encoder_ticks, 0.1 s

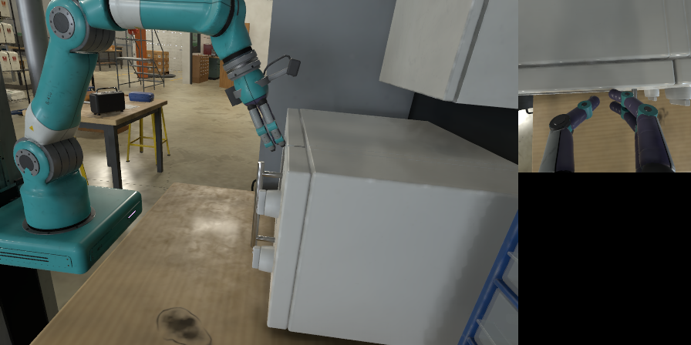R joints 10 19 71 -14 72 59, 553 -66 252, 50 0 -87, -1 -100 -1, 12, tips 0 -14 122, 10 12 123, -10 13 123. Torso joints 532. Camera 558 -603 398, -5 93 -37, 99 9 8
2161,2260,2857,1886,2866,2720,12,0,-14,122,10,12,123,-10,13,123,532

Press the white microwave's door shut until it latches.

2160,2269,2845,1885,2869,2718,12,0,-14,122,10,13,123,-10,13,123,532
